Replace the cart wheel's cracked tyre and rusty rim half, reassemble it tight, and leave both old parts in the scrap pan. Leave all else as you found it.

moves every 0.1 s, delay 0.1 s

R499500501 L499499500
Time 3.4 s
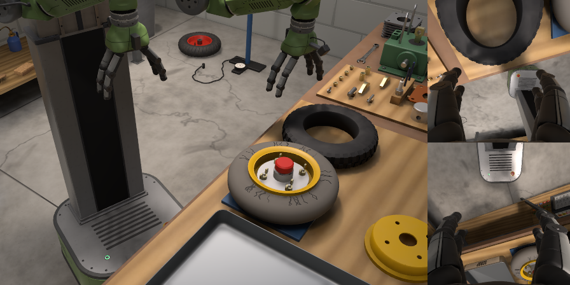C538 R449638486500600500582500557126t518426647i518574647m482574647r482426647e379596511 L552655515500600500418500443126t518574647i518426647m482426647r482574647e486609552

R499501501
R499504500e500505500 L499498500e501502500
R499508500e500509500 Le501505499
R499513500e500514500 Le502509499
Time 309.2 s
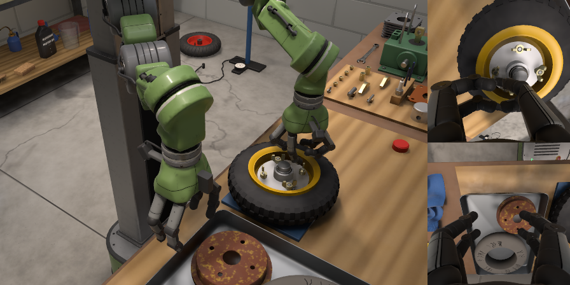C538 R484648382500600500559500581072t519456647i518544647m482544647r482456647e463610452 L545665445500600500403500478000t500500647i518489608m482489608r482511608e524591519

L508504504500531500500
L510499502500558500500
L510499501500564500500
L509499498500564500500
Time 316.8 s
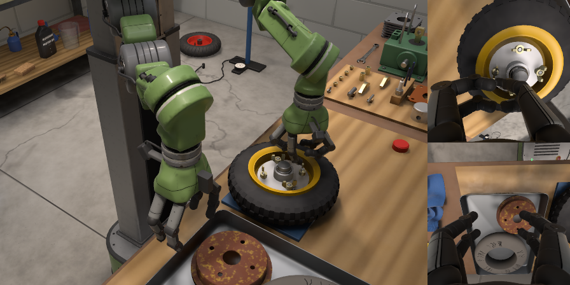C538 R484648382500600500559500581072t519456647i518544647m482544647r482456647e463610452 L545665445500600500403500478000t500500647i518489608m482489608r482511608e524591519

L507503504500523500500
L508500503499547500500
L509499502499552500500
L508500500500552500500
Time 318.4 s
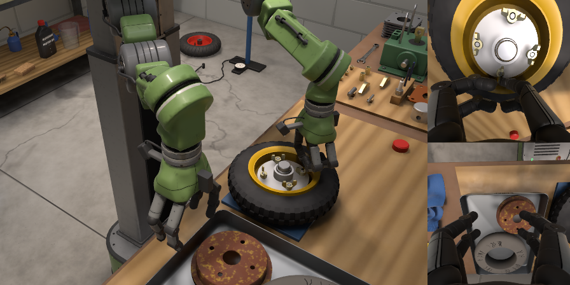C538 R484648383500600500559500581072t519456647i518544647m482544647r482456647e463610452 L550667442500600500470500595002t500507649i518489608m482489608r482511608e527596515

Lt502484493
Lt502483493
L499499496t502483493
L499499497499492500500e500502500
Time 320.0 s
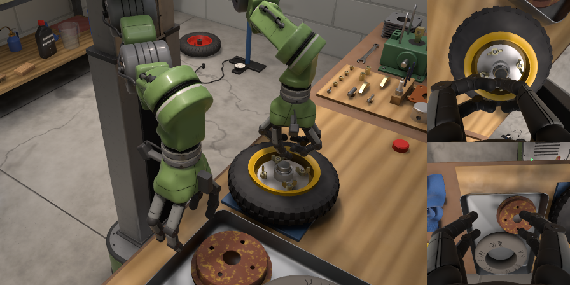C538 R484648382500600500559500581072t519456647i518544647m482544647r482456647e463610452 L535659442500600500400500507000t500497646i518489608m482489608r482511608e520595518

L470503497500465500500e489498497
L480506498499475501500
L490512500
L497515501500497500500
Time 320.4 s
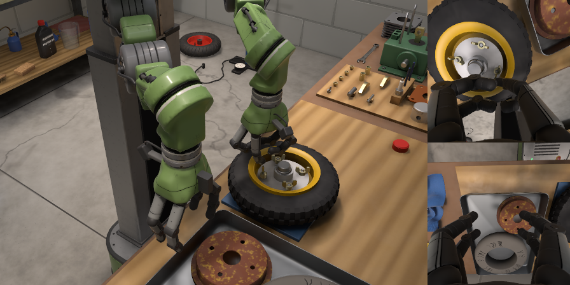C538 R484648382500600500559500581072t519456647i518544647m482544647r482456647e463610452 L523660440500600500410500457000t500500647i518489608m482489608r482511608e515595517

L500514501500500500500
L502509503500509500500
L504505507500528500500
L506501508500545500500
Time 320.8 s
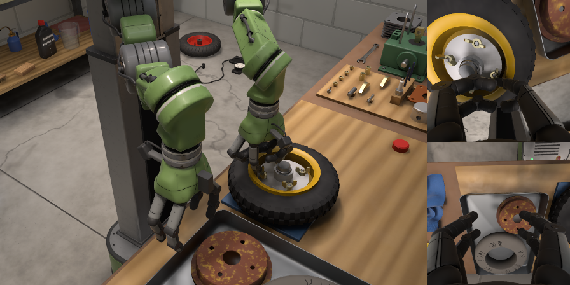C538 R484648382500600500559500581072t519456647i518544647m482544647r482456647e463610452 L522666440500600500409500458000t500500647i518489608m482489608r482511608e515597517

L508499507500552500500
L510500504500553500500
L510500501500552500500t499497498
L510500498500552500500t499496498
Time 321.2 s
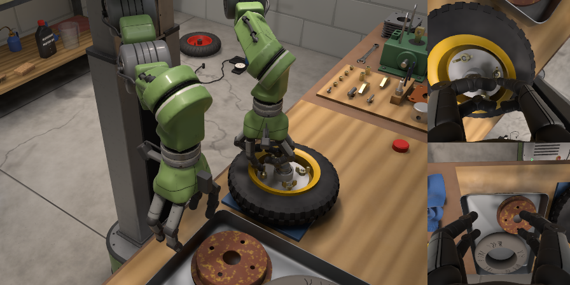C538 R484648382500600500559499581072t519456647i518544647m482544647r482456647e463610452 L525666442500600500403500524000t501503648i518489608m482489608r482511608e516600519

Re500499499 L508499496500552500500t499495498e504508494
L507499494500553500500t500493497
L504499492500552500500t500494498
L501498491499553500500
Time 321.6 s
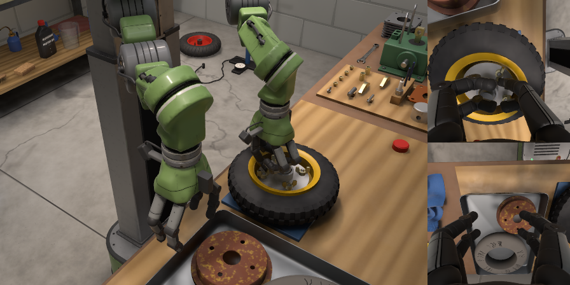C538 R484648382500600501559500581072t519456647i518544647m482544647r482456647e463610452 L528667440500600500444500583000t499503648i518489608m482489608r482511608e517603517

L497498491499553500500t501494498
L495498492499553500500t501494497
L493499494500552500500
L493495495500532500500t501494497
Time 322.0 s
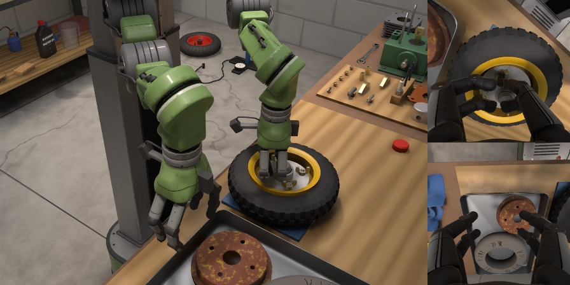C538 R485648382500600500559500581072t519456647i518544647m482544647r482456647e463609452 L528667437500600500515500599000t499501647i518489608m482489608r482511608e517604514

L494489498499490500500t501494497
L496486501499455500500
L496490506500441500500t501497499
L496495508500439500500t500503502e499493504
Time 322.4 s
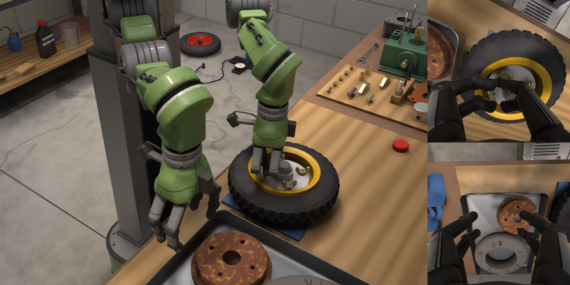C538 R484648382500600501559499581072t519456647i518544647m482544647r482456647e463609452 L526664436500600500515500599000t500496644i518489608m482489608r482511608e516602513

L496499509500438500500t500504502e499497506
L497499508500438500500t500504502e499497505
L497499508500439500500
L496499508499439500500
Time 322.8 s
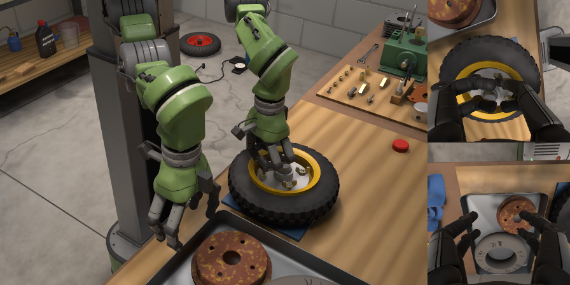C538 R484648382500600501559499581072t519456647i518544647m482544647r482456647e463609453 L524663438500600500434500575000t500499646i518489608m482489608r482511608e516600515

L496501508499439500500
L497504507500439500500
L498509504500439500500
L501511503500460500500
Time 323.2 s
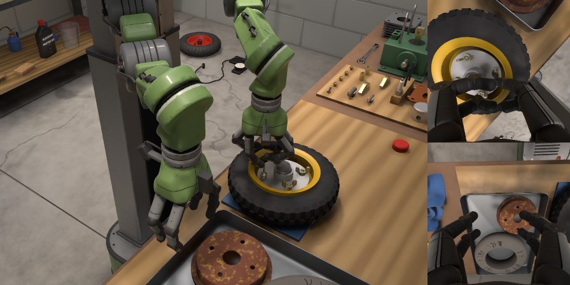C538 R484648382500600500559500581072t519456647i518544647m482544647r482456647e463609453 L523663441500600500400500499000t501499647i518489608m482489608r482511608e515597518

L506507503500505500500
L510502504500543500500
L511500502500560500500t500498499
L510500500500563500500
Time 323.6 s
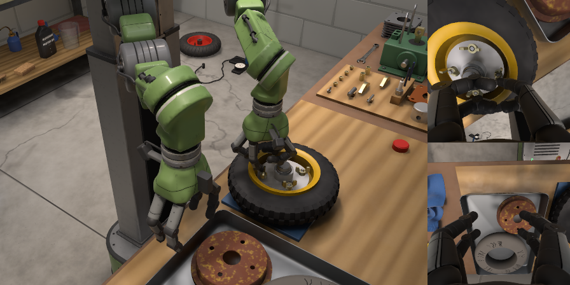C538 R484648382500600501559499581072t519456647i518544647m482544647r482456647e463609453 L524666442500600500400500491000t500503648i518489608m482489608r482511608e516598519

L509500496500563500500t500496499
L507500494500562500500t500494498
L504499492500562500500
L501499491499563500500t501493498
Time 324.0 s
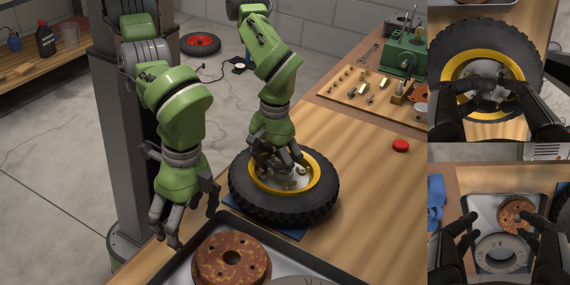C538 R484648382500600500559500581072t519456647i518544647m482544647r482456647e463609453 L528667440500600500429500570000t499503648i518489608m482489608r482511608e517600517

L498498491499563500500t501493498
L495498492499562500500t501493497
L493498493500562500500t501494497e498506492
L492495495500541500500e498504494
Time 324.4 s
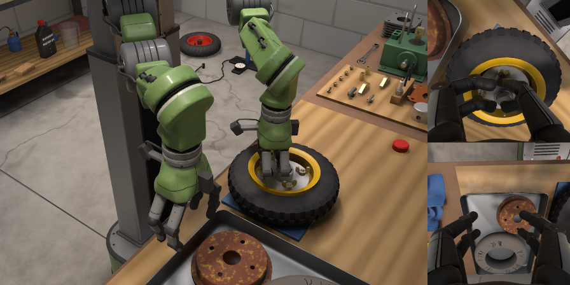C538 R485648382500600500559500581072t519456647i518544647m482544647r482456647e463609453 L528667437500600500507500600000t499501647i518489608m482489608r482511608e517602514

L494488498499496500500t502495498
L496485501499458500500
L496490506500442500500
L496495508500439500500t500503501
